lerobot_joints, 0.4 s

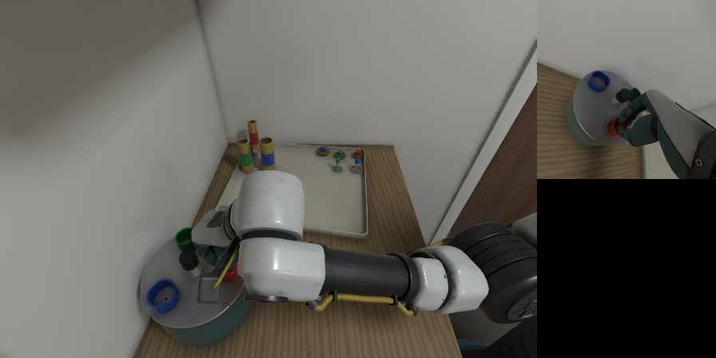R joints 66 -16 55 -33 -82 30, 720 -139 908, 0 -7 -100, 91 -42 3, 5, tips 15 36 124, 24 55 125, 6 57 125, -10 42 57, -22 42 51. Torso joints 240. Base. Camera 583 106 1325, 12 -74 -67, -99 -9 -9
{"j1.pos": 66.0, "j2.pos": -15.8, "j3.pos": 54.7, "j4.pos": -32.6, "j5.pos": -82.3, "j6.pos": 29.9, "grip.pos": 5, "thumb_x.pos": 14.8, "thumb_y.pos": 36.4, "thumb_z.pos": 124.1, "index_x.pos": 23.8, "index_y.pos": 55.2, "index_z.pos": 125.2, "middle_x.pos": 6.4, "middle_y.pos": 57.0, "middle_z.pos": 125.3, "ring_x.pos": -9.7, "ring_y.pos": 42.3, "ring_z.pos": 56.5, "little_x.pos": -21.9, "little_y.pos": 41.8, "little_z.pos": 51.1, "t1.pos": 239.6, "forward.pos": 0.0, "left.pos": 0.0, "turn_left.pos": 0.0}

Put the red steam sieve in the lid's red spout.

{"j1.pos": 66.2, "j2.pos": -15.9, "j3.pos": 54.9, "j4.pos": -32.6, "j5.pos": -82.7, "j6.pos": 29.7, "grip.pos": 10, "thumb_x.pos": 14.9, "thumb_y.pos": 33.0, "thumb_z.pos": 124.2, "index_x.pos": 24.2, "index_y.pos": 58.4, "index_z.pos": 125.2, "middle_x.pos": 6.4, "middle_y.pos": 60.2, "middle_z.pos": 125.5, "ring_x.pos": -9.8, "ring_y.pos": 42.1, "ring_z.pos": 56.8, "little_x.pos": -21.5, "little_y.pos": 41.4, "little_z.pos": 51.9, "t1.pos": 239.6, "forward.pos": 0.0, "left.pos": 0.0, "turn_left.pos": 0.0}
